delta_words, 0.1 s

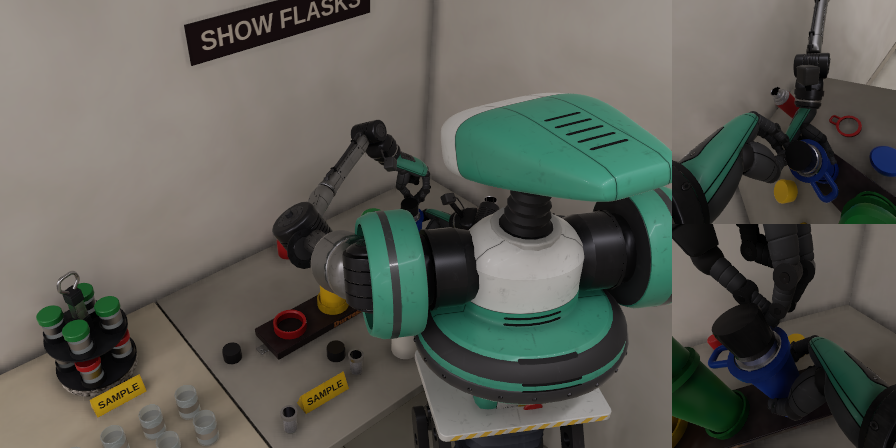R 151 1021 1294, -72 69 -9, -13 -1 99, 52, tips 13 10 124, 24 75 125, 7 79 125, -10 43 56, -22 41 51. L 154 903 1299, 0 100 0, -97 0 -24, 0, tips 12 -47 118, 22 -55 123, 6 -55 123, -10 -43 55, -22 -42 51. Base. Camera 1116, -2 60 80, 100 3 0

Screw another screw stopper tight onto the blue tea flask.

R right 5 down 2 away 5 tipnear 1 close 15t505538491i498487498m499486498r500500500l501500501 L up 8 tipaway 0t504502502i500500501m500501499r500502504l501502503 B500500500
